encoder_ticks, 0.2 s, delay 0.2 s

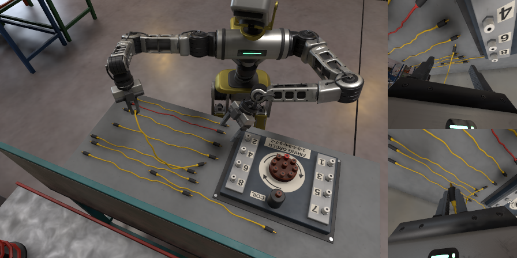R joints 105 95 -84 106 97 -101 -15, 344 -470 276, 15 7 -99, -45 89 -1, 15. L joints 96 19 -102 118 66 -52 46, 366 -89 179, 25 -51 -82, 89 45 0, 84. Torso joints 445. Base. Camera 985 -142 1033, -59 -9 -80, -7 100 -5
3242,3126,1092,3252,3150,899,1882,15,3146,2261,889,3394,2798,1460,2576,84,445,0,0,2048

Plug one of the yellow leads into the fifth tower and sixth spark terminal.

3379,3003,1089,3351,3239,888,2151,0,3136,2244,869,3376,2776,1476,2586,84,448,0,0,2048
